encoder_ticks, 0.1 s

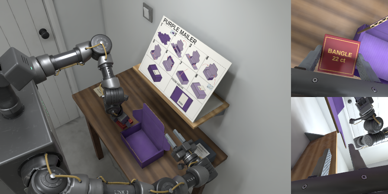R joints 62 23 -72 39 -61 78 18, 603 -125 219, -9 99 14, -99 -11 12, 40. L joints 93 8 -123 114 -70 -25 29, 470 136 105, 30 12 -95, 25 -97 -5, 73. Torso joints 816. Base. Camera 181 -644 1212, 32 59 -74, 88 -48 0
2748,2315,1230,2487,1355,2930,2253,40,3101,2141,648,3340,1248,1760,2382,73,816,0,0,2048

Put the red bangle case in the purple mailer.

2748,2314,1229,2487,1356,2931,2253,40,3081,2055,667,3251,1256,1749,2341,69,816,0,0,2048
